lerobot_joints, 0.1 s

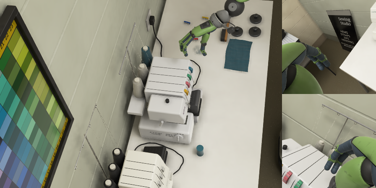R joints -33 -9 -72 127 30 -13 -43, 469 -621 345, 32 -7 -94, 70 -65 29, 68, tips 15 0 145, 23 82 144, 6 83 143. L joints -36 31 -4 85 -44 49 52, 660 -18 470, 0 0 -100, -100 0 0, 118, tips 15 27 141, 23 -110 144, 6 -110 144. Torso joints 508. Camera 1363 95 1751, -35 -45 -82, -65 75 -13
{"right_j1.pos": -32.9, "right_j2.pos": -9.4, "right_j3.pos": -72.2, "right_j4.pos": 126.6, "right_j5.pos": 29.8, "right_j6.pos": -13.4, "right_j7.pos": -42.8, "right_grip.pos": 58, "right_thumb_x.pos": 15.1, "right_thumb_y.pos": -0.3, "right_thumb_z.pos": 144.9, "right_index_x.pos": 23.3, "right_index_y.pos": 82.4, "right_index_z.pos": 144.2, "right_middle_x.pos": 5.8, "right_middle_y.pos": 82.9, "right_middle_z.pos": 143.3, "left_j1.pos": -36.3, "left_j2.pos": 30.8, "left_j3.pos": -4.1, "left_j4.pos": 84.9, "left_j5.pos": -44.3, "left_j6.pos": 49.1, "left_j7.pos": 51.9, "left_grip.pos": 100, "left_thumb_x.pos": 15.1, "left_thumb_y.pos": 27.5, "left_thumb_z.pos": 140.9, "left_index_x.pos": 23.2, "left_index_y.pos": -110.2, "left_index_z.pos": 143.8, "left_middle_x.pos": 6.1, "left_middle_y.pos": -110.3, "left_middle_z.pos": 143.7, "t1.pos": 508.2}

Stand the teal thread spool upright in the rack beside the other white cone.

{"right_j1.pos": -29.6, "right_j2.pos": 2.3, "right_j3.pos": -61.8, "right_j4.pos": 128.9, "right_j5.pos": 42.4, "right_j6.pos": -18.2, "right_j7.pos": -47.5, "right_grip.pos": 58, "right_thumb_x.pos": 14.9, "right_thumb_y.pos": -0.6, "right_thumb_z.pos": 144.8, "right_index_x.pos": 23.2, "right_index_y.pos": 82.6, "right_index_z.pos": 144.2, "right_middle_x.pos": 5.8, "right_middle_y.pos": 82.9, "right_middle_z.pos": 143.3, "left_j1.pos": -36.3, "left_j2.pos": 30.8, "left_j3.pos": -4.1, "left_j4.pos": 84.9, "left_j5.pos": -44.4, "left_j6.pos": 49.1, "left_j7.pos": 51.9, "left_grip.pos": 100, "left_thumb_x.pos": 15.1, "left_thumb_y.pos": 27.5, "left_thumb_z.pos": 140.9, "left_index_x.pos": 23.2, "left_index_y.pos": -110.2, "left_index_z.pos": 143.8, "left_middle_x.pos": 6.1, "left_middle_y.pos": -110.3, "left_middle_z.pos": 143.7, "t1.pos": 508.1}
